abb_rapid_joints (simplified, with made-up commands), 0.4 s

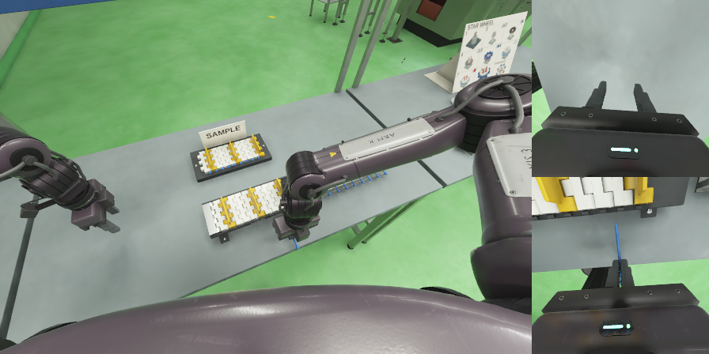R joints 92 30 -119 121 -65 -13 -19, 329 -100 57, 0 0 -100, 29 -96 0, 3. L joints 110 79 -126 110 -73 -2 -132, 394 397 111, 0 0 -100, 95 32 0, 50. Torso joints 803. Base. Camera 127 -4 663, 56 -5 -83, -8 -100 0
T_ROB_R: MoveAbsJ [91.8,29.7,-118.9,121.1,-64.9,-13.0,-18.7], v10, fine, tool0;
T_ROB_R: g_MoveTo 3.5;
T_ROB_L: MoveAbsJ [110.4,78.5,-126.2,109.5,-73.4,-2.0,-131.7], v10, fine, tool0;
T_ROB_L: g_MoveTo 49.8;
Set_torso [803.3];
Set_base [0.0,0.0,0.0];

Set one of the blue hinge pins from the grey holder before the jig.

T_ROB_R: MoveAbsJ [87.9,10.4,-114.6,114.2,-67.7,-12.1,-5.0], v300, fine, tool0;
T_ROB_R: g_MoveTo 0.1;
T_ROB_L: MoveAbsJ [109.8,78.3,-126.5,109.4,-72.5,-2.2,-131.7], v10, fine, tool0;
Set_torso [808.1];
Set_base [-0.1,0.0,0.0];
